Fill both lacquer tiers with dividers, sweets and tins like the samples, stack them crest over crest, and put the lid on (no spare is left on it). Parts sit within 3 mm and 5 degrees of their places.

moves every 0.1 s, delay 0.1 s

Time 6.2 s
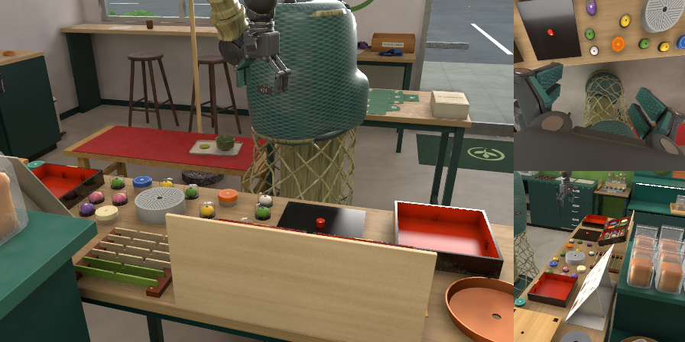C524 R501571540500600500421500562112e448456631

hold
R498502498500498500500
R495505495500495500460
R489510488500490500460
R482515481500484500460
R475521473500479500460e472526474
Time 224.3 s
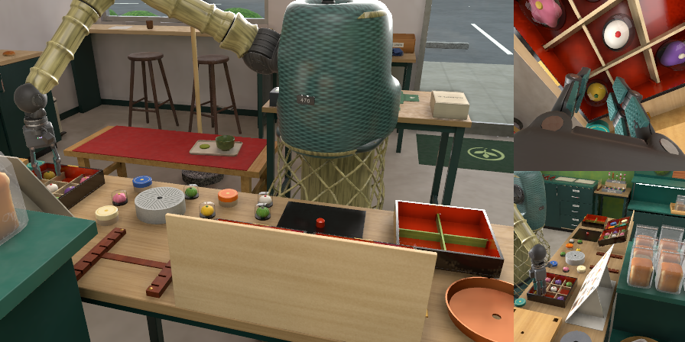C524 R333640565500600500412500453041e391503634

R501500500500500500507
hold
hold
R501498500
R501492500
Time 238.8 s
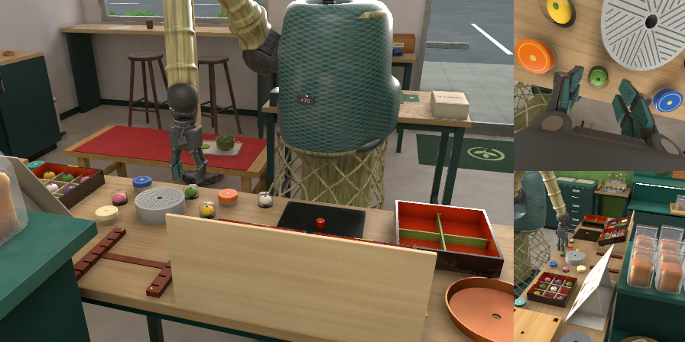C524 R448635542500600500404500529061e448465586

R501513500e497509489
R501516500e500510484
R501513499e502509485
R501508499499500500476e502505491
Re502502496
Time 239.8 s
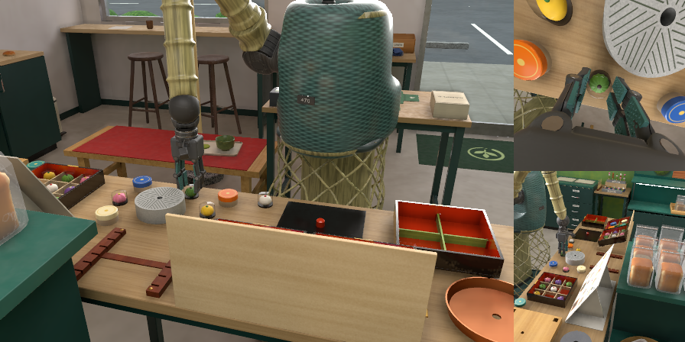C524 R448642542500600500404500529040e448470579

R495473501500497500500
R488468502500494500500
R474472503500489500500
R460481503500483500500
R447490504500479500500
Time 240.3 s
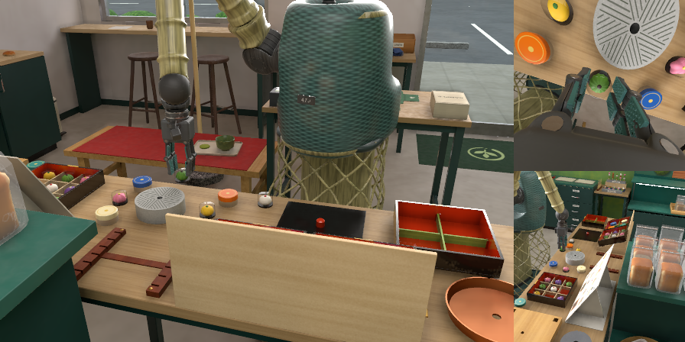C524 R440628542500600500401500516040e442464596

R439496505501478500500e445522547
R436498506501478500500
R435499506500478500500
R435499506500477501500
R434499506500477501500
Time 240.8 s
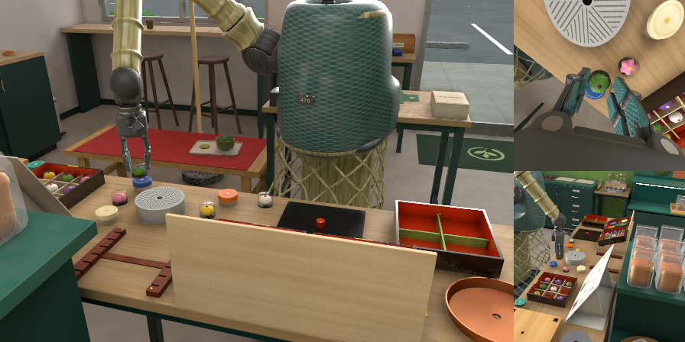C524 R407625545501600500403501476040e414475621

R434499506500477501500e466533536
R434499505500477501500e469534532
R435499505500477501500e474533527
R435498505500477501500e478531522
R435498505500477501500e480531517
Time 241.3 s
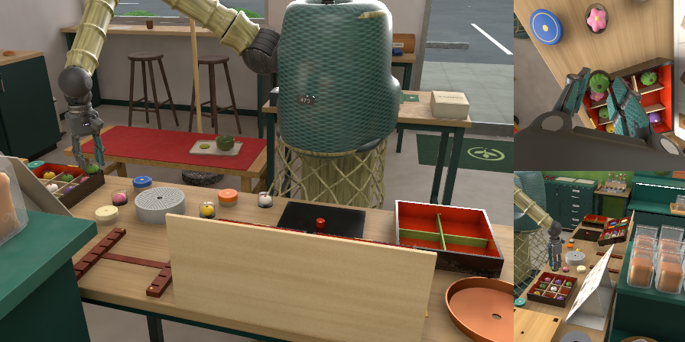C524 R371625549501600500422501437040e396494640

R435498504500477501500e482530512
R435499504500477501500e484530507
R437499504500478501500e486528502
R446502503499479501500
R457505501499481501500
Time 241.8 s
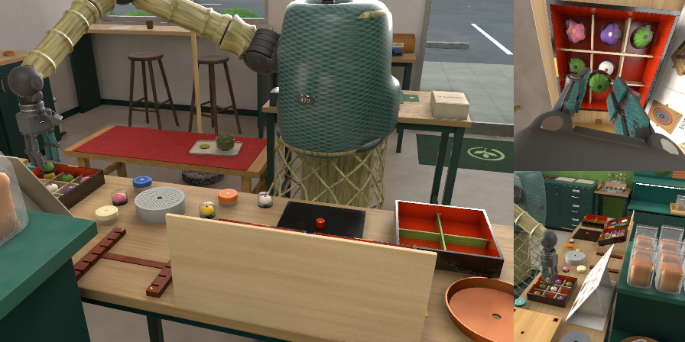C524 R336624552501600500455501411040e386511647

R472506500500487501500
R485505498500492501500
R495503498
hold
R501499499500500501500
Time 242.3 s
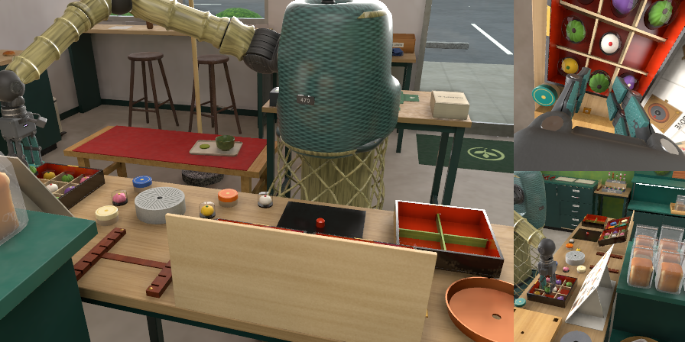C524 R325628552501600500471500404040e383518644

R500499499
hold
hold
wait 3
R501498500
hold
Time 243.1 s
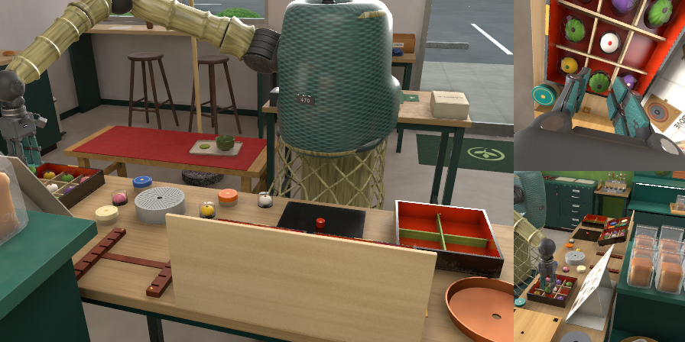C524 R325628552500600500471500404040e383518644

hold
hold
R501507500
R501516500
R501524500
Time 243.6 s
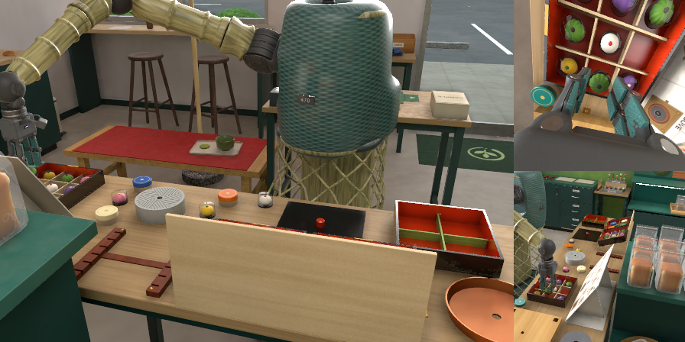C524 R325630552500600500471500404040e383518644

R501526499
R501520500e496512497
R501512500
R501505500
R502501500500500500510
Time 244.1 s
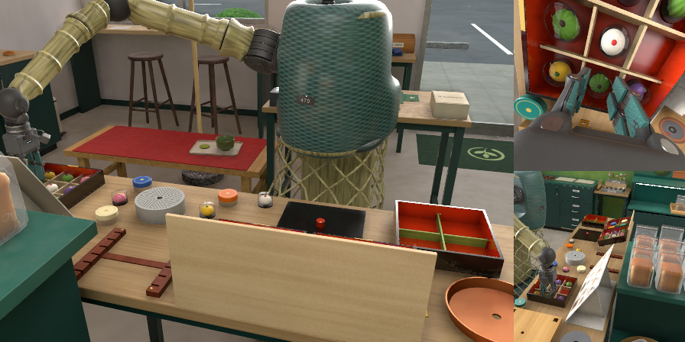C524 R325640552500600500471500404040e381524641

R502500499500500500508
hold
R500499500
R500498500
R501493500
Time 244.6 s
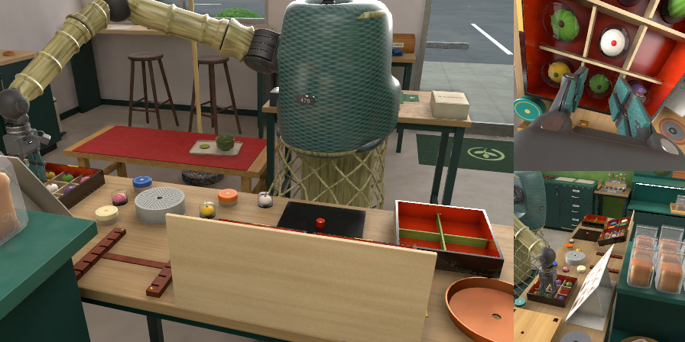C524 R325640552500600500471500404048e381524641

R503488500500501500500
R509484498500505500500
R516483496500511500513
R528487493500519500500
R538492490500526500500
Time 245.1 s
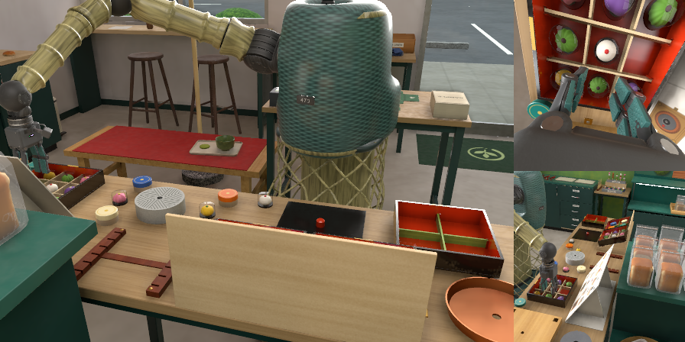C524 R330634551500600500460500408054e382519642

R549495487500531501500e513472488
R555497486500533500500
R559497486500534500500
R559497486500534500500
R559497484500534499500e524467469
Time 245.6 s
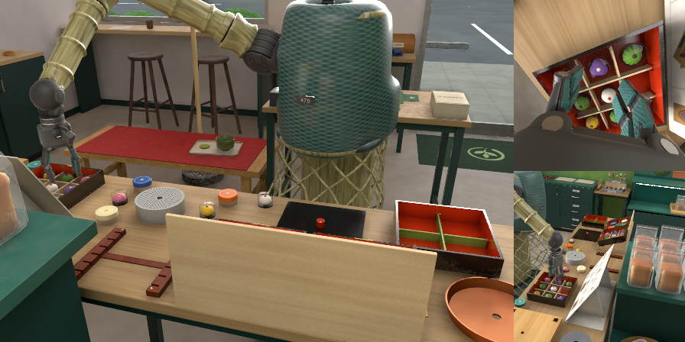C524 R357632544499600500416499446061e390503635

R558497485500534499500e526469467
R557497485500534499500e531469463
R556499485500533500500e534471460
R548502486500530500500e531478462
R537505490500525499500
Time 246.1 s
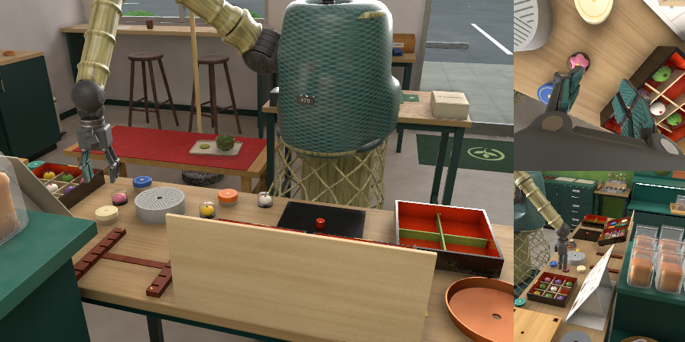C524 R388632536499600500400499505061e407485615

R523507494500517499500
R512507497500510499500
R506504498
R502501499500501500500
R501499500
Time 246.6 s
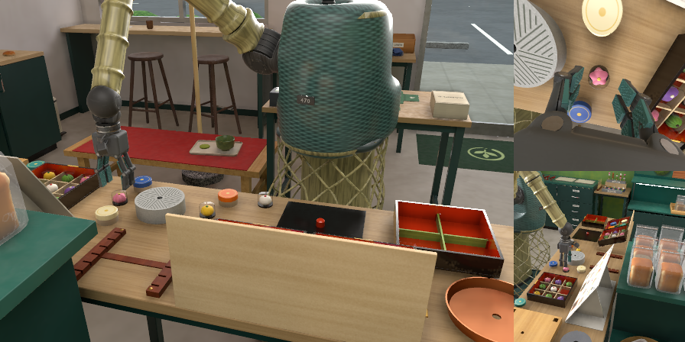C524 R397635534500600500404500528061e415481604

hold
hold
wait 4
R499500500
hold
R500500500
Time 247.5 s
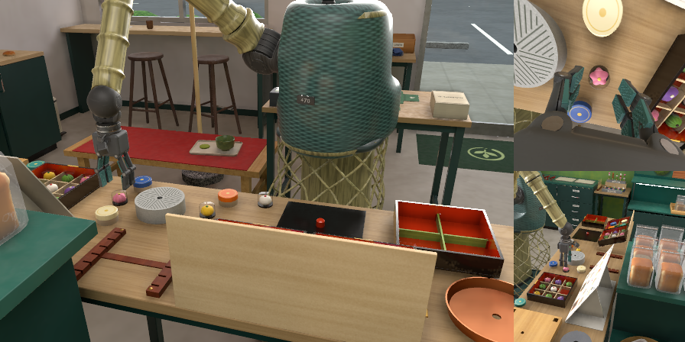C524 R397635534500600500404500528061e415481604

hold
hold
R501504499
R501508499
R501513499
R501515499
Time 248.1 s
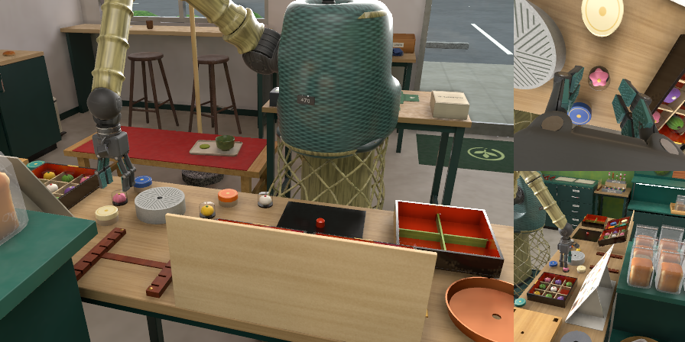C524 R397637534500600500404500528061e415482602

R501513499
R500508499500500500476
R500503500
hold
hold
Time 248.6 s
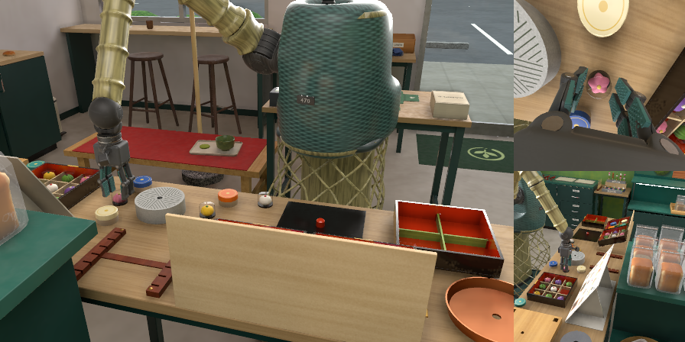C524 R397642533500600500404500528040e414485598

R501499500
R501493500500500500496
R500484500
R496474500
R490468500
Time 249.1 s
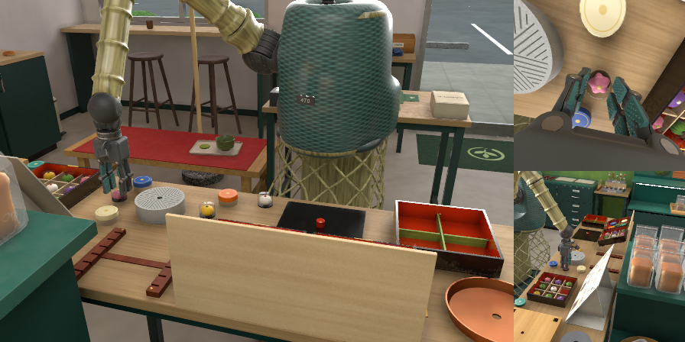C524 R397638533500600500404500528040e415483600

R478471499e493495525
R466478498
R453487497
R445493497
R440496497
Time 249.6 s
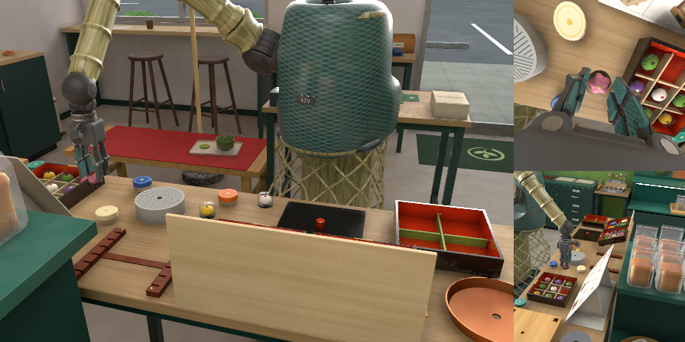C524 R379626532501600500404501528040e410483612

R439497497e477525508
R439497497e478527505
R441499498e481527502
R450502498
R461505498
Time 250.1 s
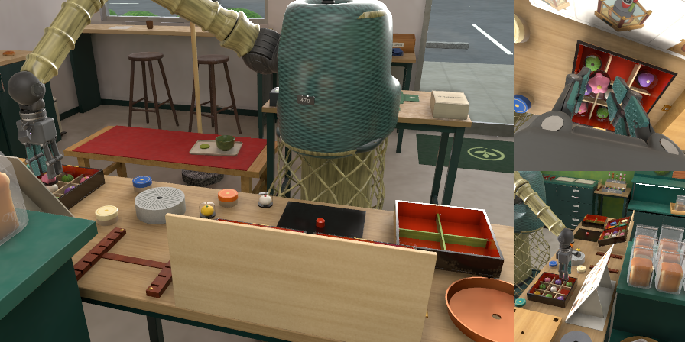C524 R347625531501600500404501528040e398497615

R475506499
R486505499
R495502499
R500501498
hold
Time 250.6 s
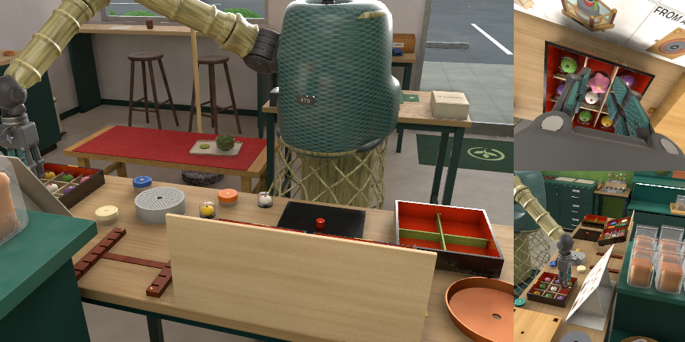C524 R337627531500600500404500528040e394504614

hold
hold
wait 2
R501504500
R501509500
R500517500
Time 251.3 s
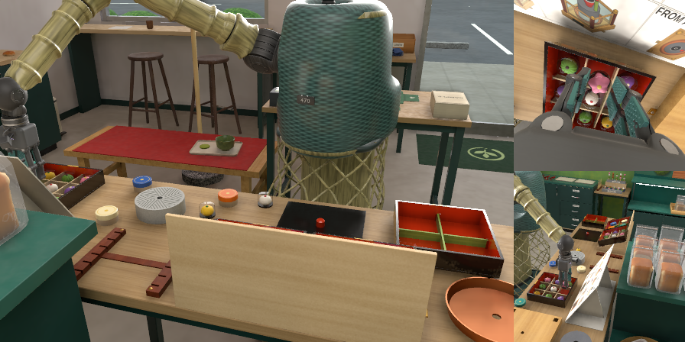C524 R337629531500600500404500528040e394505613

R500522500
R501523500
R501519500
R501513500
R501507500
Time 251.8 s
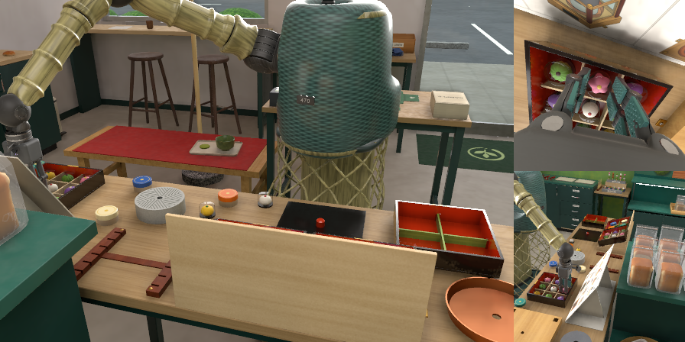C524 R337640531500600500404500528040e393510610

R501502500
R501500500500500500510
R501500500500500500508
hold
hold
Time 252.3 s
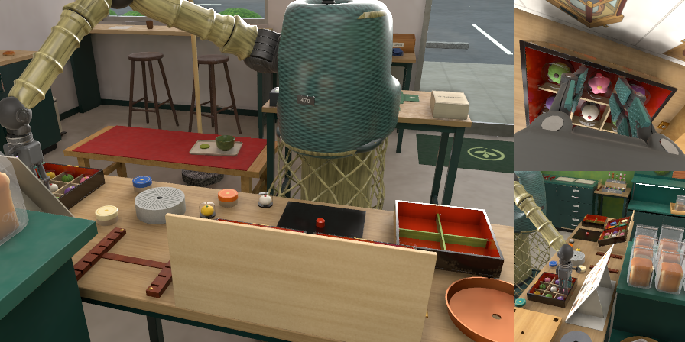C524 R337641530500600500404500528048e392511609

R500498500
R501493500
R501487501
R503478507500498500500e502487514
R505472514500496500527e502482524
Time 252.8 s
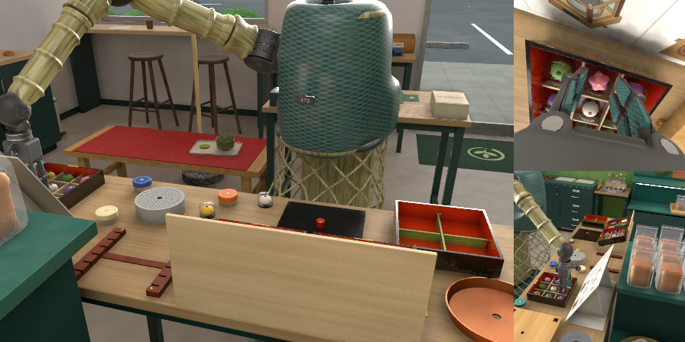C524 R337637531500600500404500528048e393510610

R508472525500492500500
R510476535500489500500
R510480546501488500500
R509482552501487499500e502483555
R504483554500486499500e500490559
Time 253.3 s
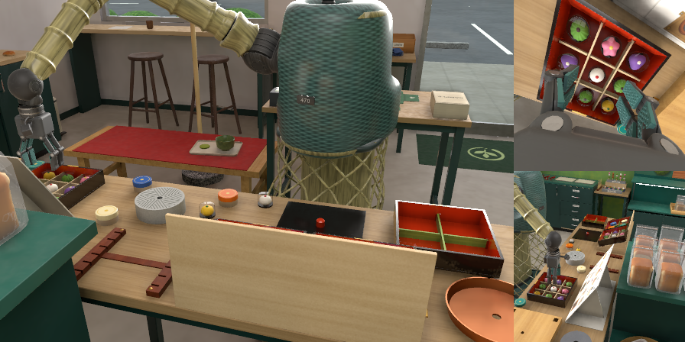C524 R341625549499600500401499511075e394498629

R498483554500486499500e501494558
R492484554501486500500e502497555
R488484551501486500500e502501552
R486486545501488500500e502504544
R486489537501490499500e502505534
